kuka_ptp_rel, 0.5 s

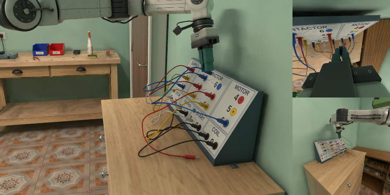R joints -36 92 88 73 -103 -78 -44, 913 -103 267, 7 -30 -95, 12 -94 31, 11. Torso joints 590. Base. Camera 544 -862 451, 20 92 -33, 98 -21 1

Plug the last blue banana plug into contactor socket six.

PTP_REL {A1 -0.35, A2 -3.32, A3 2.02, A4 -3.81, A5 1.04, A6 2.55, A7 2.92}
GRIP(0.4)
SET_torso({t1 1.4})
